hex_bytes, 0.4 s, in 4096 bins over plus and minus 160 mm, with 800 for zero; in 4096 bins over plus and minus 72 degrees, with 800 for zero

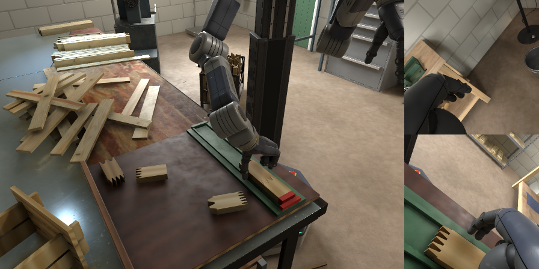R 137 553 635, 1 100 -1, 84 0 54, 71, tips 15 3 125, 24 89 126, 6 89 126, -10 41 60, -22 40 55. L 417 274 660, 0 100 0, -19 0 98, 96, tips 15 12 123, 21 -106 124, 4 -106 125, -13 -107 122, -28 -104 102. Base. Camera 599, -2 56 83, 100 3 0

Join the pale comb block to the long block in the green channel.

7FA8007A08008008003F280280C8008008008008008008008018068137FA80180E800800800800800800000800800800800800800800800800800800800800800800800800800
